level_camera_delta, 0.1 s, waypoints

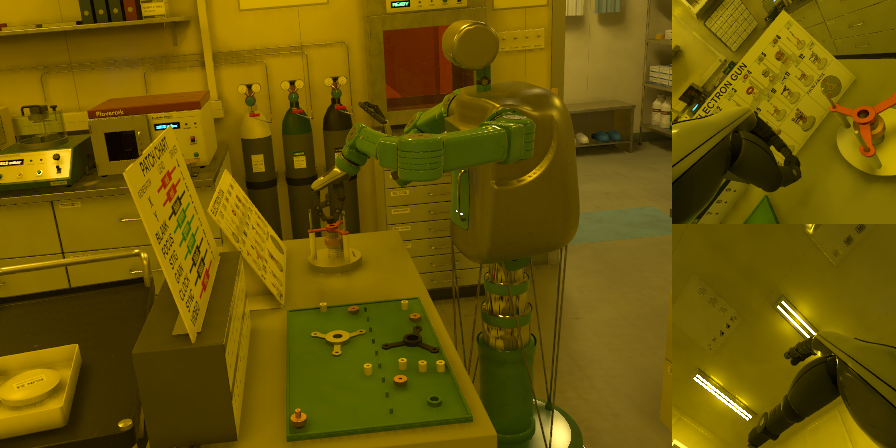R 36 355 2020, -93 -36 -6, 36 -93 2, 96, tips 15 -12 123, 21 106 124, 4 106 125. L -58 519 1650, 0 100 0, 99 0 -17, 7, tips 15 -31 124, 16 -61 125, 6 -45 63. Base. Camera 702, -2 31 95, 100 8 0

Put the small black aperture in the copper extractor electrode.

R500500500500500500500t500500500i500500500m500500500 L500484549501493500493t501489497i501511497m500500500 B500500500
